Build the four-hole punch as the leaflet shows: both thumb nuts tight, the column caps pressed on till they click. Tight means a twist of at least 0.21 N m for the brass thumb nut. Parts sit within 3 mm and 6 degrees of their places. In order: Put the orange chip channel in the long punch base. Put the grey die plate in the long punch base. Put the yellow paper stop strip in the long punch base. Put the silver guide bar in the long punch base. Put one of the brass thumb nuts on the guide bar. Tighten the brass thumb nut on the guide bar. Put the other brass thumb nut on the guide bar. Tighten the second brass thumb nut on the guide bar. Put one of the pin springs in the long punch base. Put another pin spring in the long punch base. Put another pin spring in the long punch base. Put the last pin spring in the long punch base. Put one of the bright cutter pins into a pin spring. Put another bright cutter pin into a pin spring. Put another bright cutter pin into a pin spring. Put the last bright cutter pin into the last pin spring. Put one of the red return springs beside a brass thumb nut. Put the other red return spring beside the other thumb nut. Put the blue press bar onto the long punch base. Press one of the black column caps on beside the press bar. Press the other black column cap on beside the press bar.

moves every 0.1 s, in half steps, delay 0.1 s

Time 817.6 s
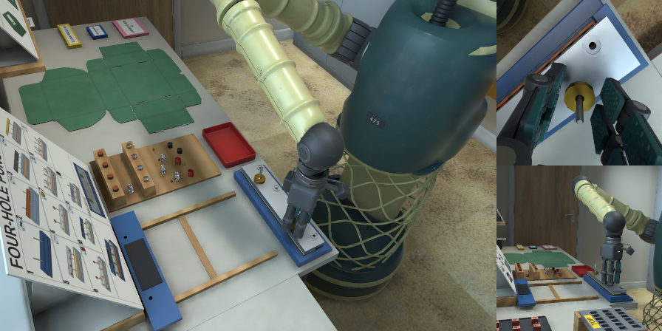C545 R546670381500600499464499407038e492572480

R500502500500396498500e478542501
R500500500500398498500
R502500500500398498500e484536500
R502500500500398500500e485538497
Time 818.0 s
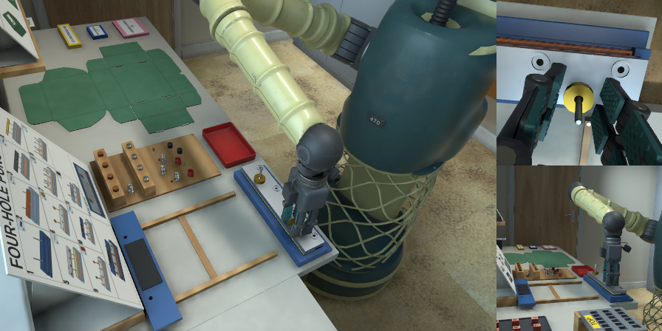C545 R546671381501600500541499409038e487581480

R500502500500398500500
R500500500500396498500e487532499
R500498500500398498500
R500500500500398498500e489530498
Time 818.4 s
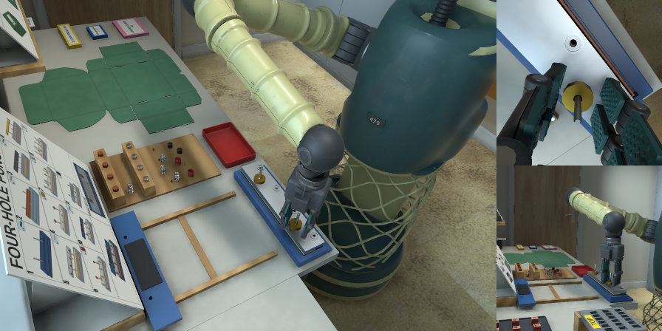C545 R546670381501600501594500465038e484589480

R502500500500396498500
R500502500500412498500e493524497
R502500500500454500500
R502500500500488500500
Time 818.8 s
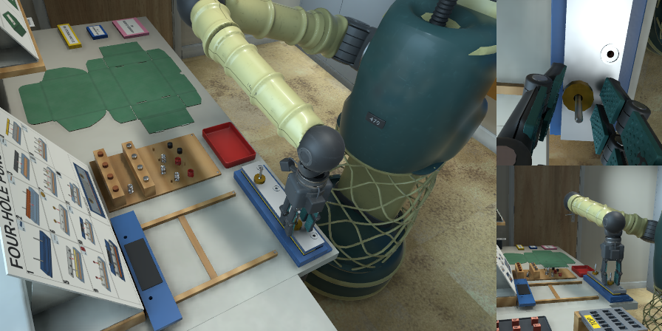C545 R546671381500600501593499537038e482594479

hold
hold
R500500500500508500478
R500500500500522500500
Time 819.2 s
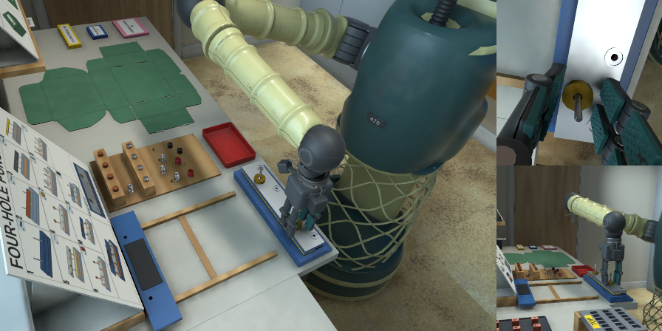C545 R546671381500600501591499542038e482595479

R500500500500554502500e502490502
R502500502500586502500
R502500502500600502500e509474502
R502500502500604502500
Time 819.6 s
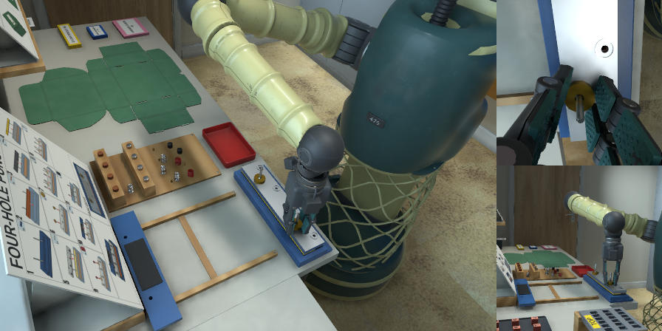C545 R546671381501600501600499505025e483592479

R502500502500604502500e511470502
R502500502500602502500
R502500502502604502500e512470499
R502500502502604502500
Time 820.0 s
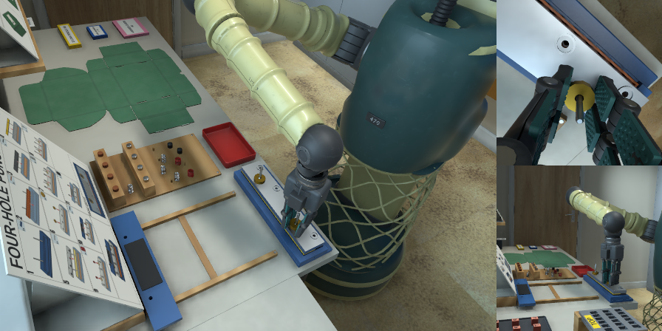C545 R546671381501600500574499433025e485585480

R502500502500604502500e516464500
R502500502500604502500
R502500500502604502500e520462498
R502500500502602502500
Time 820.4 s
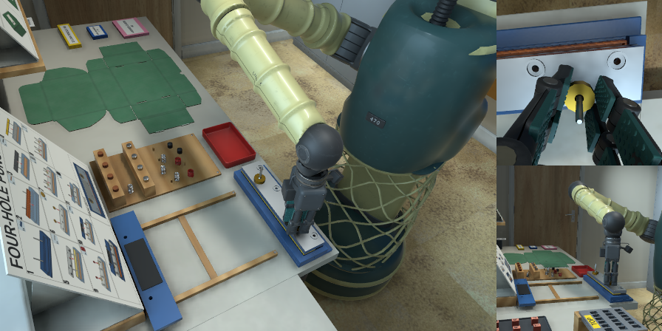C545 R546671381501600499505499400025e489578480

R502500500500604502500e526458496
R502500500500606502500
R502500500502608502500e531454493
R502500500500608502500
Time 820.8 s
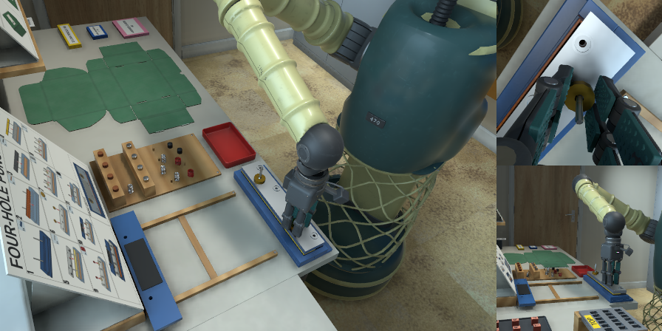C545 R546671381500600499432499427025e494569479

R500500500500608502500e539452493
R500500500500608502500
R500500500500608502500e547450489
R500500500502608502500
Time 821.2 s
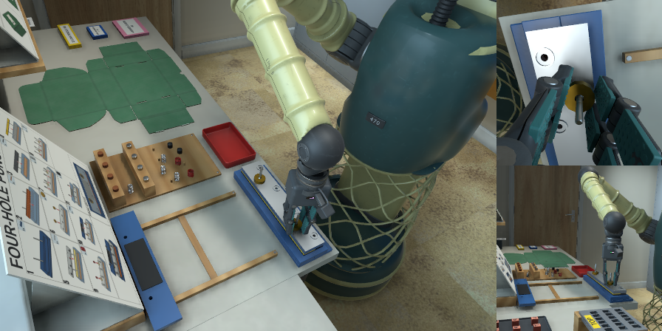C545 R546671381500600499400500500025e503558478

R500500500502608502500e556448485
R500500500501608504500e560450484
R500500500501608504500
R500500500503608503500e573448479
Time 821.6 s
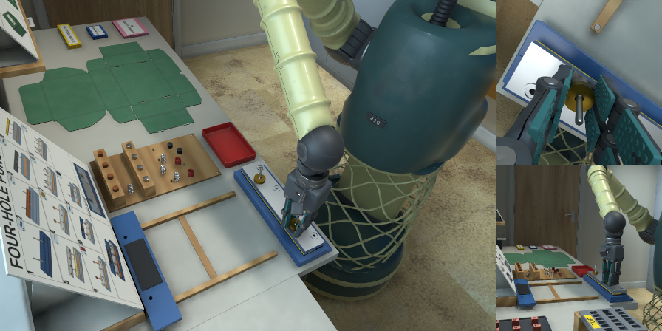C545 R546671381500600499432501573025e514547475

R500500500503608503500
R498500500503608503500e579456478
R498500500503608503500
R498500500500608502500e584462475
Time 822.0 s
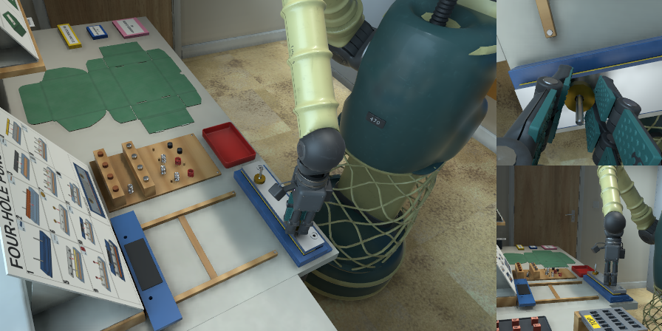C545 R546671381500600500507500600025e529537471

R498500500501608504500
R498500500503608503500e590472473
R498500500503606503500
R498500500500608502500e590480473
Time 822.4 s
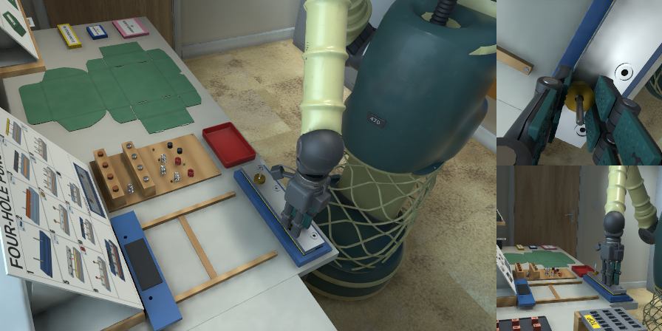C545 R546671381501600501578499563025e547530466

R498500498501586504500
R498500498501544504500
hold
hold
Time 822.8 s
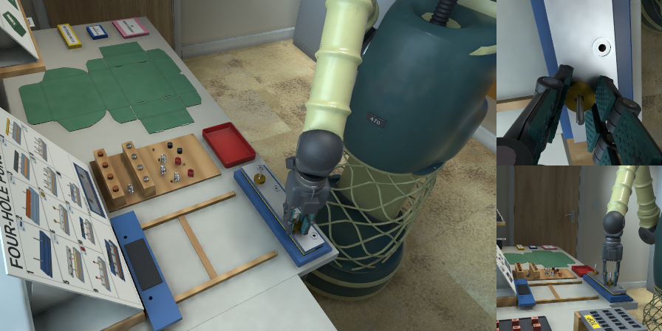C545 R546671381501600501600499507025e562527462

R498500500500490502514
R498500500500476500513e479504507
R500500500500442500500e450508515
R500500500500410500500
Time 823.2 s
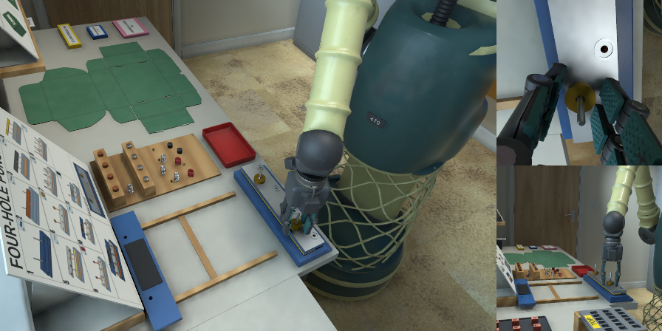C545 R546671381501600501599499514039e560527462

R500500500500394500500e417520523
R502500500500392500500
R502500500500392498500e413530524
R502498500500392498500e409536525
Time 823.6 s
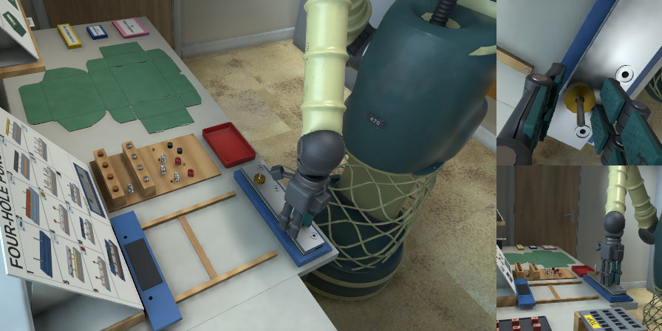C545 R546671381499600501563499578038e544531467

R498500500500394498500
R500500500500392500500e420544520
R502500500500392500500
R502502500502392498500e428550516
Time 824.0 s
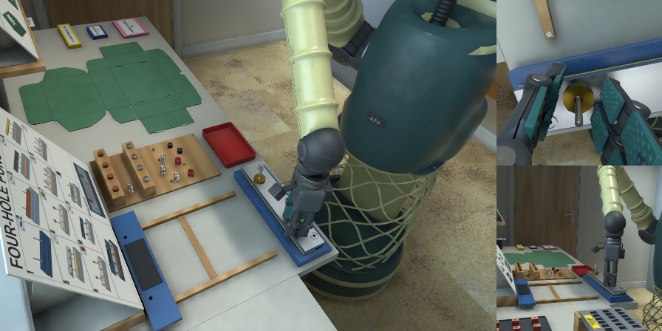C545 R546671381499600500486500599038e525539472

R502502500502394498500
R500500500500394498500e436552517
R502498500500392498500
R500500502500392498500e443554513
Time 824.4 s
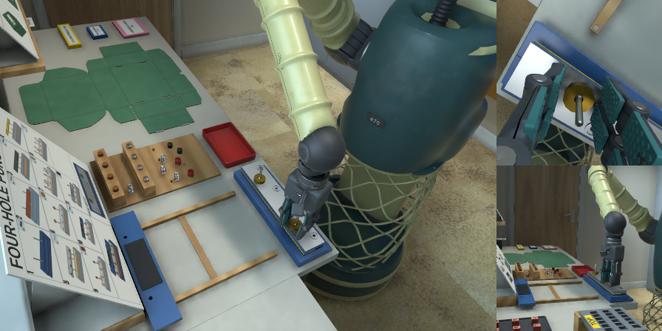C545 R546671381499600500418499557038e511550476

R502502500500394498500
R502502500500394498500e455552508
R502500500500392500500e457552508
R500500500500392498500
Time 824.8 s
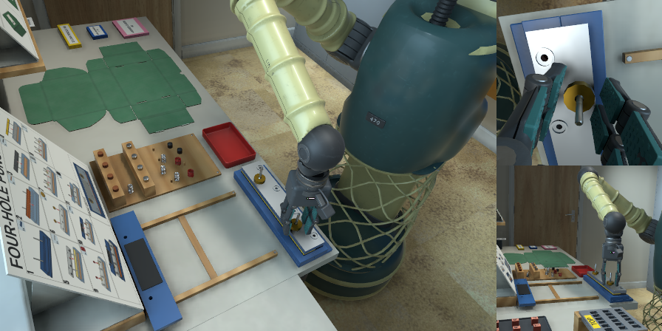C545 R546671381500600499402500479038e499562478

R502500500500394498500e468546505
R502500500500398498500
R500500500500398498500e472544504
R502500500500398498500
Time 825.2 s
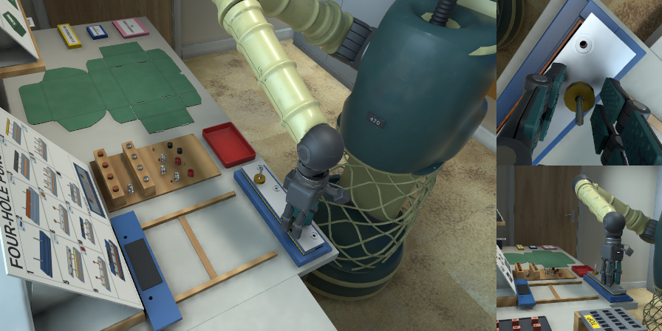C545 R546671381501600499448500415038e492572479

R502500500500398498500e478540501
R502500500498398500500
R500502500498396498500e482538502
R500500500500396498500e484540500
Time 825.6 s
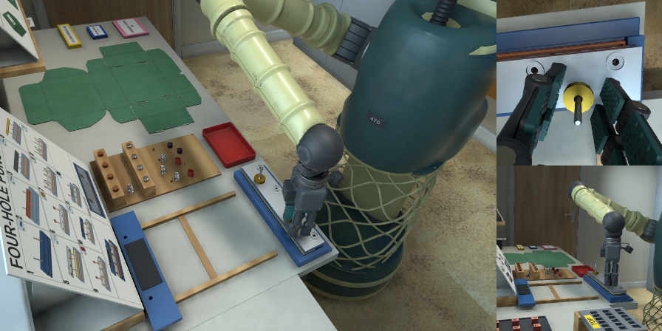C545 R546671381501600500523499403038e487580480

R500500500500398500500e484538500
R502500500500398500500
R502500502500398498500e489530498
R500500500500398498500
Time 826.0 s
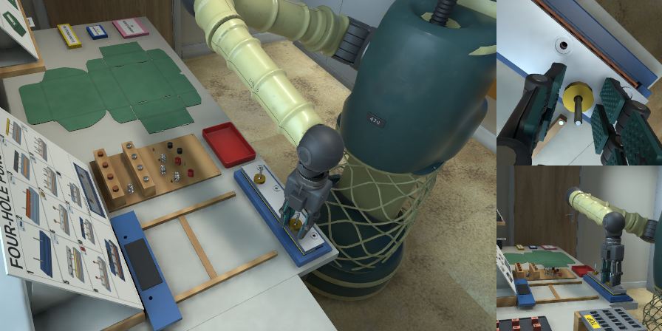C545 R546671381501600500585500448038e484588479

R498502500500398498500e489532498
R502498500500398498500
R502500500500414500500e493524497
R502500500500454500500
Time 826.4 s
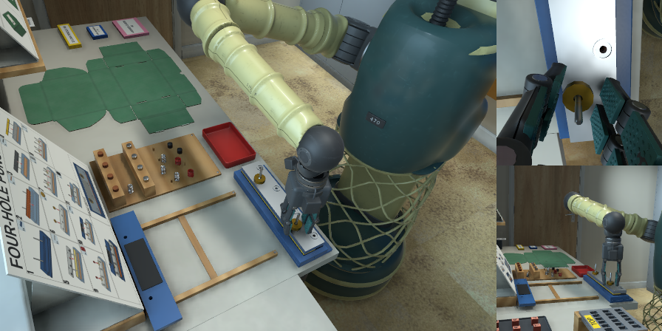C545 R546671381501600501597499523038e482594479

R500502500500488500500
hold
R502498500500500500500
hold
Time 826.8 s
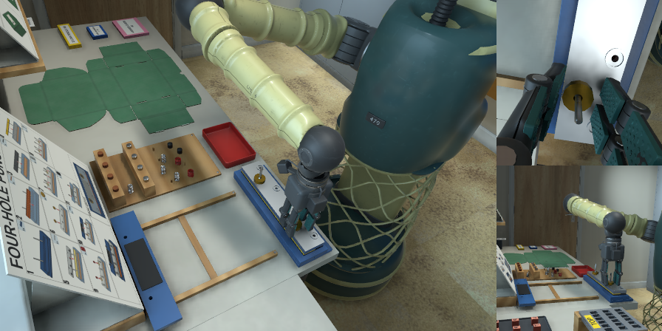C545 R546671381500600501591499542038e481596479

R500500500500504500478
R500500500500510500500
R500500500500528500500
R502500502500564500500e504484501
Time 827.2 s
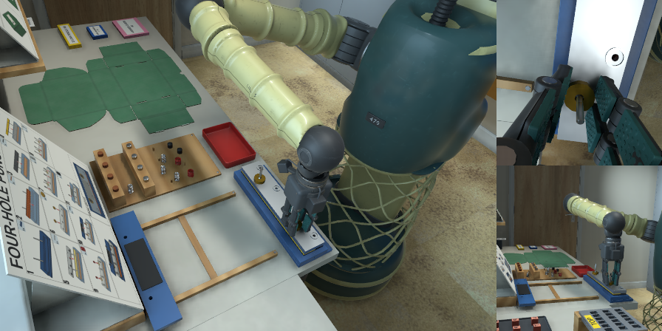C545 R546671381500600501593500537026e482596479

R502500502500592502500e506480501
R502500502502602502500
R502500502502602500500e511470502
R502500502500602502500e509474502
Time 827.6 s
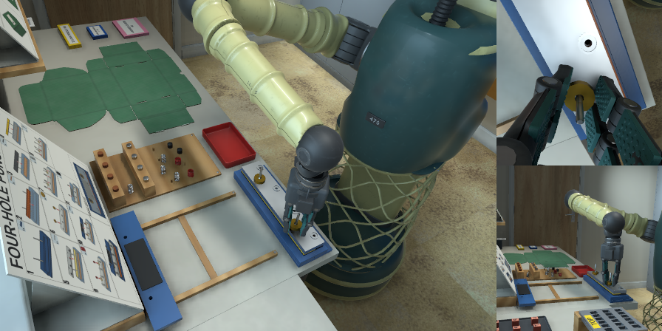C545 R546671381501600501596499471025e483591480

R502500502500602502500
R502500502502604502500e514468499
R502500500502602502500
R502500500502602502500e516466498
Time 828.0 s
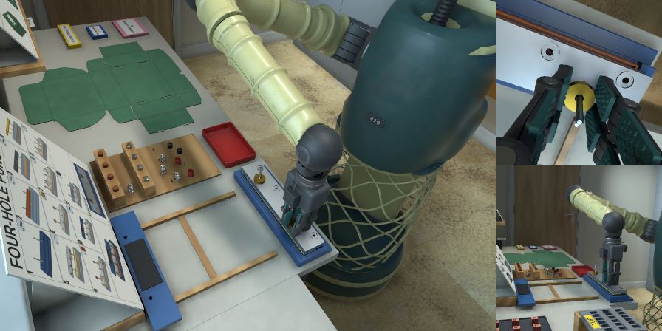C545 R546671381501600500548499412025e485585480

R502500500500604502500
R502500500500604502500e520462498
R502500500502606502500
R502500500502608502500e526458496
